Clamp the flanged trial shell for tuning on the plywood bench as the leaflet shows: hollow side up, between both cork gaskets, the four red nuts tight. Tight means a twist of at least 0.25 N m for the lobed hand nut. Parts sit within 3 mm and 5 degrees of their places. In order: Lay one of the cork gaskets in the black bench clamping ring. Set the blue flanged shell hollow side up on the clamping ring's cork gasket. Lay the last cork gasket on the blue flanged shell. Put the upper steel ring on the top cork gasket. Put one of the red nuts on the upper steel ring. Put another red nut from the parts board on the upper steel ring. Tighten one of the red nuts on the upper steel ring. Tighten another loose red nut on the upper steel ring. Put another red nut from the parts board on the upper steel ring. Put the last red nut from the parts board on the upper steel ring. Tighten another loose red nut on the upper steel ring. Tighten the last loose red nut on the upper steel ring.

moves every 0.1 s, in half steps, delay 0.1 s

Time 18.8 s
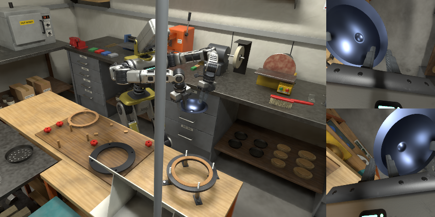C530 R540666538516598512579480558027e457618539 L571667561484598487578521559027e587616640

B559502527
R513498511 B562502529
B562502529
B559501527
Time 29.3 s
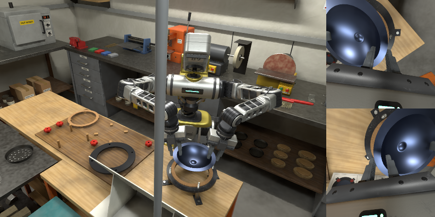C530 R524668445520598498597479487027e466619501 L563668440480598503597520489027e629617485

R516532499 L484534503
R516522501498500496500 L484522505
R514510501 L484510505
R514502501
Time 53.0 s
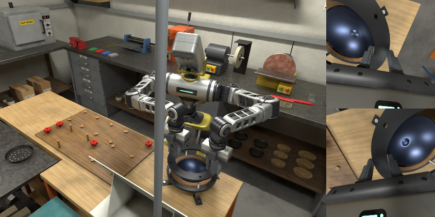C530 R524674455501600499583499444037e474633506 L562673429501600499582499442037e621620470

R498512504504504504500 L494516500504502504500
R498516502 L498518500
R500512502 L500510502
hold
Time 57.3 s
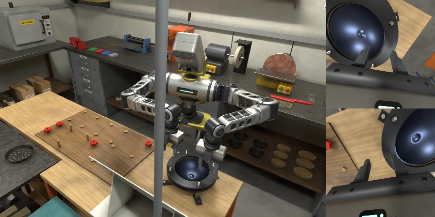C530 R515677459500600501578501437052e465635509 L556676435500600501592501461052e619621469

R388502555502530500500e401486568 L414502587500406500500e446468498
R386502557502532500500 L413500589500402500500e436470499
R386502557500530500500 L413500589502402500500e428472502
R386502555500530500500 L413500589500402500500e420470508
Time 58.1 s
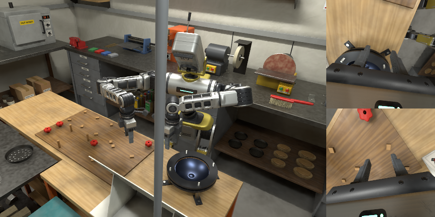C530 R466677483501600500541500409052e429635544 L517676473500600500550500586052e588607472

R386500555500530502500 L412500587500402500500e404476550
R386502555500530500500 L416506585500408502500
R386502555500530500500 L435524565498428502500
R386500555500532500500 L459540541500452500500
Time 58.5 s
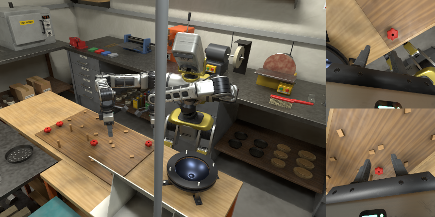C530 R440677496501600500519500402052e422637564 L498676492501600500480500598052e567602482

R386500555502532502500 L479544520500476500500
R386502555502530502500 L492538507500492502500
R386502555500530500500 L500522500
R386500555500530500500
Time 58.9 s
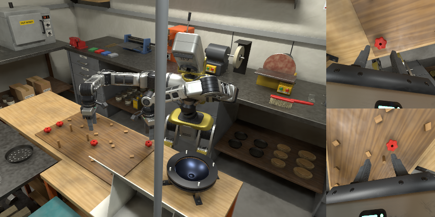C530 R415677508501600500495500400052e420638578 L492685498501600500458501591052e558605486

R386500555500532502500
R386502555500532502500 L500500500
R386502555500530502500e500494496
R388500553500530502500e501486484
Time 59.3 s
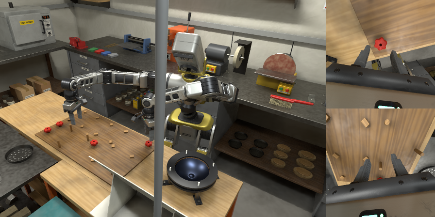C530 R389678520502600500471500404052e421638583 L492686498500600500458500591052e558605485

R395500546500528502500e500488468
R405502541500524502500
R420516534500520502500
R440534527500516502500
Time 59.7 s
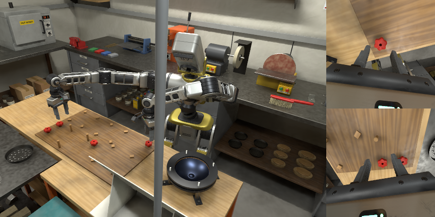C530 R366678532502600500451501413052e420636577 L492686498500600500458500591052e558605485

R463542515500510502500
R484542503
R496528496
R498512498500500502500
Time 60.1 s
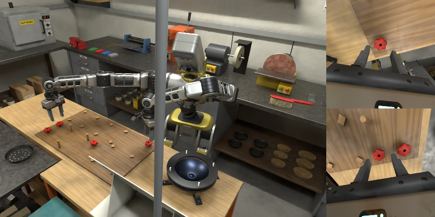C530 R358686536502600499444500417052e421637569 L492686498500600500458500591052e559605485

hold
hold
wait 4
L498500502
hold
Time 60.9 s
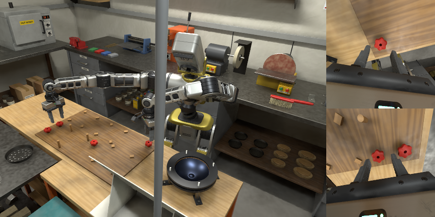C530 R357688536501600499444500417052e421638569 L492686498500600500458500591052e558605485

L500500500
hold
R500502502 L500504500
R501514508500502500500 L500518500
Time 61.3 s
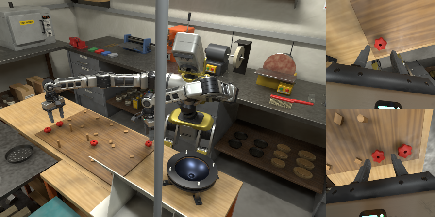C530 R357688536501600499444500417052e421638569 L492686498500600500458500591052e558605486

R501526514 L500534498
R501534512500502502500 L500542498
R500536506 L498542498
R500530502 L500534498
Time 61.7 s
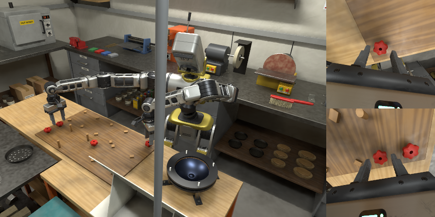C530 R358694538500600500443500418052e420640573 L492693498500600500458500591052e557609485

R500520500 L500522498
R500508500 L500510500500498500500
L500504500
L500500500500500500500
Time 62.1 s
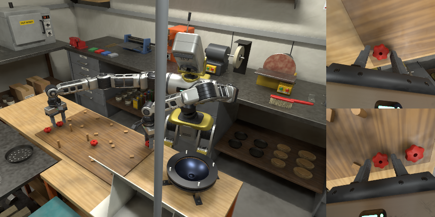C530 R358697538500600500443500418052e420642574 L492698498500600500458500591052e555611484

R500500500502500500460 L500500500500500500460
R500500500502500500460 L500500500500500500460
R500500500500500500460 L500500500500500500460
R500500500500500500490
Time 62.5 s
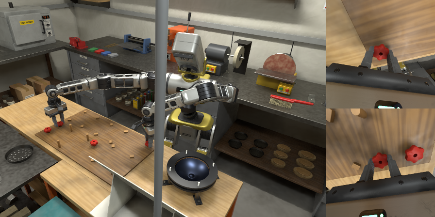C530 R358697538500600500443500418033e421642573 L492698498500600500458500591033e555611484

R500500500500500500490
R500500500500500500490
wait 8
R498476502 L500478500
R500450500 L500452500
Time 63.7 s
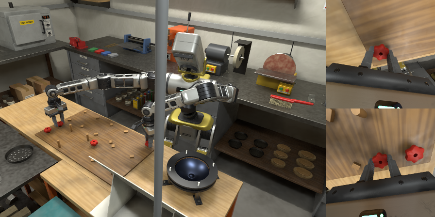C530 R357697538500600500443500418033e420642573 L492697498500600500458500591033e555611484

R506422498500498500500 L504426498500498500500
R514406495500494500500 L505410492500492500500
R529408488500488500500 L513410481500480500500
R547422480500480500500 L520422470500468500500e535456505
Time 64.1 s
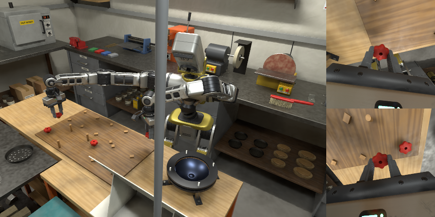C530 R360679537500600500446500416033e421636574 L493680496500600500453500588033e560604485

R568444473500470500500 L531440458500454500500e538460503
R588464465500464498500 L540458443500442498500
R605482458500456498500 L549476430500428500500
R617494451500450498500 L554488420500416500500
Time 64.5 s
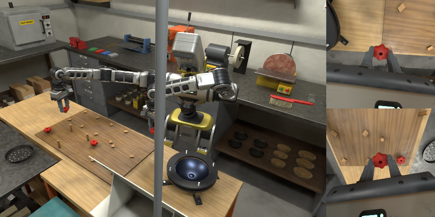C530 R376668531499600500467500405033e421635582 L500668486500600500423500564033e569596485

R623500450500448498500 L558496415500412500500
R623502450500448496500 L559500411500410500500
R625502450500448496500 L559500411500408500500
R624502448500448498500 L560500413498408500500e539502487
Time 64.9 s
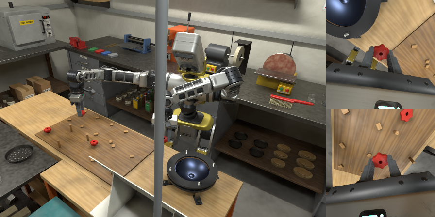C530 R402668520499600500506500400033e421636587 L513668467500600500400500501033e580593483

R624500448500446498500 L560498413498410498500e544518475
R624500448500446498500 L559500411500410498500e546532466
R624502448500448498500 L559502411500408500500e542536469
R625502450502448498500e503488432 L560500413498408500500e536532475
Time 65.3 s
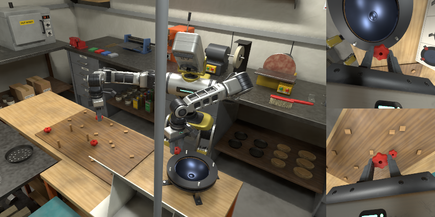C530 R429667510499600500545500411033e420635579 L526667447500600500423500436033e589597477

R625502450502448498500e508484421 L560498413498408500500e531532480
R624500448500448498500 L560500413500410500500e523534480
R624500448500448498500 L556500419500416500500e513530483
R623500450500448498500 L549500430498426498500e503522488
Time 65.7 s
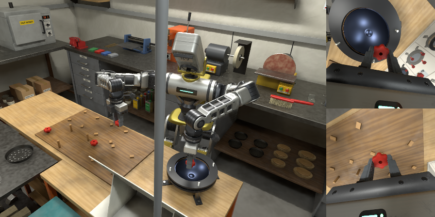C530 R456667499499600500576501435033e422633562 L540667428500600500482500402033e596604472

R623500452500448498500 L534500451498446498500e498514494
R621500453500448498500 L522500468500466500500e496508496
R621500451500448498500e561474407 L511500483500484500500
R621500451498448498500e572470412
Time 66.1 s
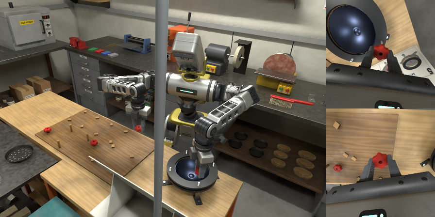C530 R483668488500600501595500470033e432630539 L547667418500600500519500402033e596608470

R621500453498448498500
R621500453500448498500
R621500451500450500500
R621500451498450500500
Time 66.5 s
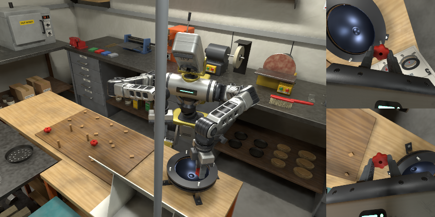C530 R510668477500600501600500510033e450626520 L547667418501600500519500402033e596608470

R613498453498452498500
R599498458498458498500
R574500468498468498500
R546500478498480498500
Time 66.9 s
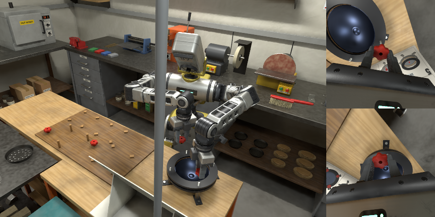C530 R534668468500600501591500543033e473625508 L547667418501600500519500402033e596608470

R521500488498490500500
hold
hold
hold
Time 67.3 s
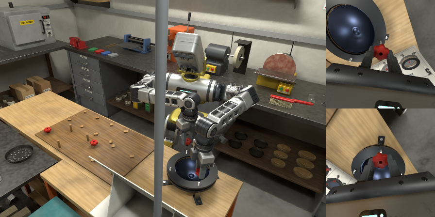C530 R538668466500600500587500549033e480625506 L547667418500600500519500402033e596608470

hold
R502516500 L500518500
R502532500 L500534500
R502538498 L502540500
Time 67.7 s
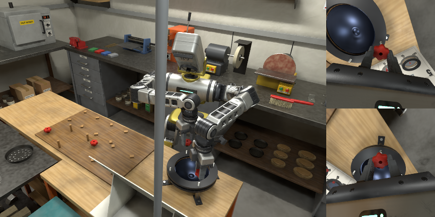C530 R539670466500600500587500549033e480626506 L547670418501600500519500402033e596609470

R500534500 L502536500
R500528502 L500528500
R500520500 L500522500
R500518498 L500518500
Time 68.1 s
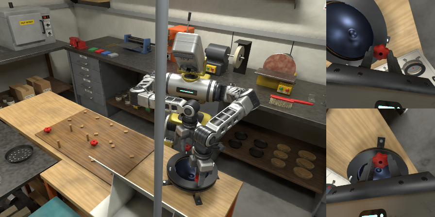C530 R539677466500600500587500549033e479630505 L547677418501600500519500402033e597612469

R500516500 L500516500
R500510500 L500510500
hold
hold
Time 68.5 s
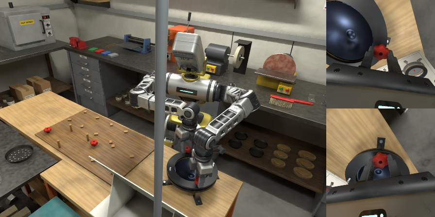C530 R539679466500600500587500549033e479631505 L547679418500600500519500402033e597613468

R500504500500548500500 L498502500500546500500
R500504500500594500500 L498502500500594500500e514520493
R500504500500610500500 L500502500500610500500
R500504500500612500500 L500502500500612500500
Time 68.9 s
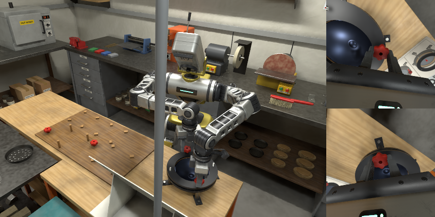C530 R539679466500600500600500506033e479631505 L547680418500600500475500403033e598615468

R500504500500612500500 L498502498500612500500
R502504500500612500500 L498502498500612500500
R502504500500612500500 L498502498500612500500
R502504500500612500500 L498502498500612500500
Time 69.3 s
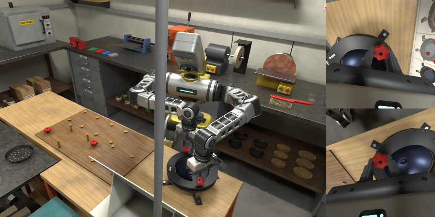C530 R538679466500600500570500429033e478630506 L547680418500600500411500455033e600618467

R504504500500612500500e502486502 L498502498500612500500
R504504500500612500500 L496502498500612500500
R504504498500612500500 L496502496500612498500
R504504498500612500500 L496502496500614498500
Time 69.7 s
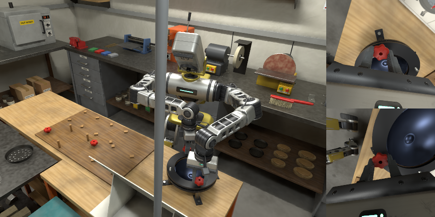C530 R538679466500600500494500400033e478627506 L547680418500600500407500537033e601621466

R504504498500612498500 L496502498500614500500
R504504496500612498500 L494502498500612500500e496500500
R504504496500614500500 L494502498500612498500
R504504496500614500500 L494502498500612498500
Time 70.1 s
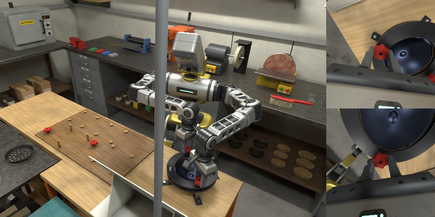C530 R538679467500600500421500439033e478625506 L548680418500600500466500594033e602622466

R502504496500612498500 L494502498500612500500
R502504494500612500500 L494502500500614500500
R502504494500612500500 L494502500500614500500
R502502494500612500500 L494502500500612500500
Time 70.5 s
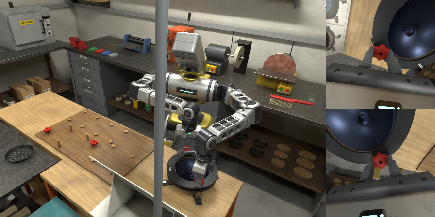C530 R539679467500600500402500518033e479623507 L548680418500600500548500588033e602624465

R500502494500614500500 L494502502500612500500
R500502494500614500500 L494502502500612500500
R500502494500612500500 L494502502500612498500
R498502496500612500500 L494502502500614498500e496500500
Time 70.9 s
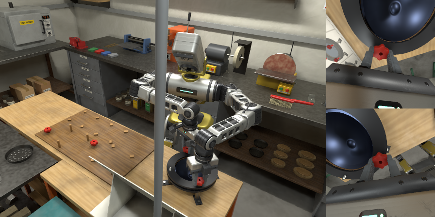C530 R539679466500600500449500586033e479620507 L547680418500600500597500522033e602626465

R498502496500614500500e506482504 L496502502500614498500
R498502496500606500500 L496502502500604498500
R498502498500566500500 L498502502500566498500
R498502498500524500514 L498502502500524498514
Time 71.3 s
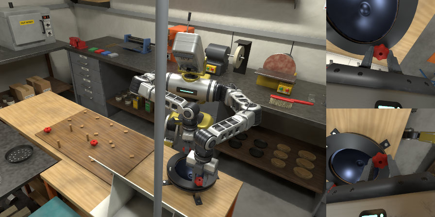C530 R539680466500600500524500597033e480617508 L547680418500600500585500448033e602626465

R498502498500504500513 L498502502500504498513
hold
R500500500
R500500500500492500500 L500500500500492500500
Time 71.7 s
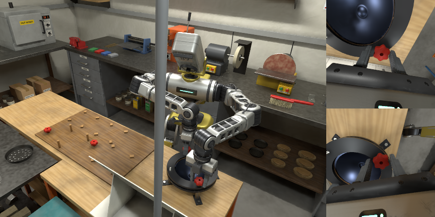C530 R539680466500600500528500596046e481617508 L547680418500600500582500443046e602626465

R500500500500452500500 L500500500500452500500
R500500500500410500500 L500500500500408500500
R500500500500390500500 L500500500500390500500
R500500500500386500500 L500500500498386500500
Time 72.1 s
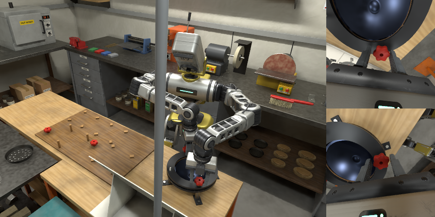C530 R539680466500600500482500598046e480618508 L547680418501600500599499487046e602626465

R500500500500386500500 L500500500498384500500
R500500500500386500500 L500500500500386502500e500488502
R500502500498386500500 L500500500500386502500
R500502500500386498500 L500500498500386500500
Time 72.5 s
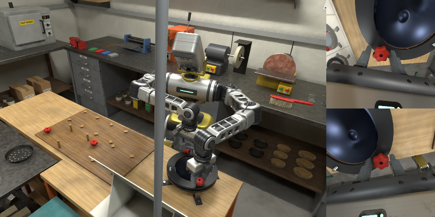C530 R539680466500600500413500550046e480622507 L547680418500600500574500567046e602625465

R500500500500386500500 L500500500500386500500
R500500500500386500500 L500500500500386500500
R500500500500384500500 L500500500498386500500
R500500500500384498500 L500500500498384500500
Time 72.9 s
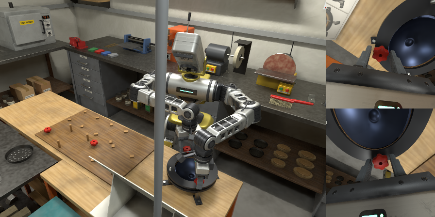C530 R539680466500600500406500465046e479625506 L547680418500600500496500600046e601624465

R500500500498386500500 L500500500500386500500e498488504
R500500500498386500500 L500500500500386500500
R502500500500386500500 L500498500500386500500
R500500500500386500500 L500500500500386500500
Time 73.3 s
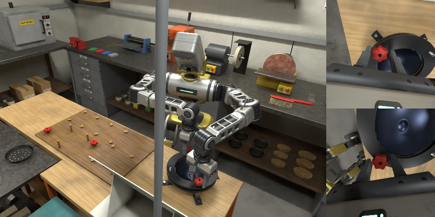C530 R539680466500600500467500406046e478627506 L547680418501600500421501561046e601621466

R500500500500386500500 L500502500498386500500
R500500500500386500500 L500500500498386500500
R500500500500386500500 L500498500500386502500e496484504
R500500500500386500500 L500500500500384500500
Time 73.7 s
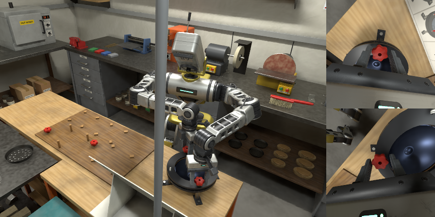C530 R539680466500600500551500414046e478629506 L547680418500600500402500479046e600620466

R500500500500386500500 L500500500500384500500
R500500500500386500500 L500500500500386500500
R500502500500384500500 L500500500500386500500
R500502500500392500500 L500500500500394500500
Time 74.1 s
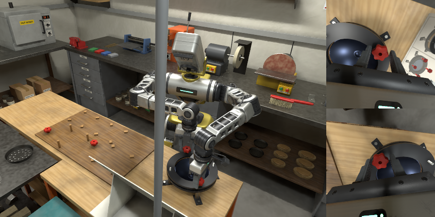C530 R539680466500600500599500483046e478630505 L547680418500600500454500411046e599617467

R500500500500434500500 L500500500500434500500
R500500500500478500460 L500500500500478500460
R500500500500498500460 L500500500500498500460
R500500500500500500467 L500500500500500500463
